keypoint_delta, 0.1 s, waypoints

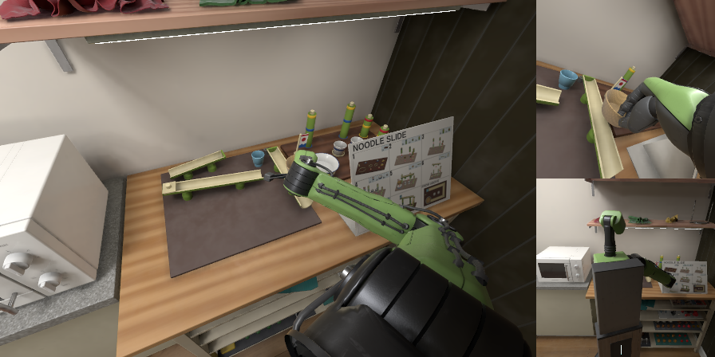R 104 503 531, 9 93 36, 25 -37 90, 0, tips 15 39 124, 25 52 125, 6 54 125, -10 43 56. Base. Head -40 45. Camera 643, 0 70 71, 100 0 0

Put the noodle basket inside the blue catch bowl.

R540498574514503480524505477t503517494i497491496m500491496r500499500 B499500500 E497498
